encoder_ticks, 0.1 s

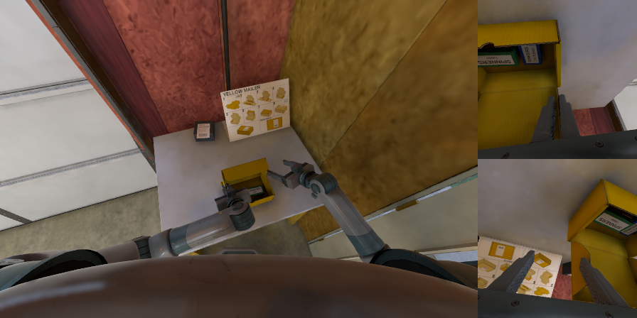R joints -4 29 -20 112 32 -47 -8, 545 -186 157, 64 43 -64, -55 83 1, 91. L joints 11 13 -69 111 -33 -101 85, 449 58 145, 68 27 -69, -38 92 -2, 9. Torso joints 942. Base. Head 0 57. Camera 123 -2 893, 54 0 -84, 0 -100 0
2000,2380,1821,3325,2415,1516,1956,91,2173,2198,1261,3310,1678,901,3020,9,942,0,0,2048,2047,2700

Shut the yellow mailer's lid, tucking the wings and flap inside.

2000,2381,1821,3325,2417,1516,1956,91,2189,2192,1324,3337,1803,874,2968,10,942,0,0,2048,2047,2699
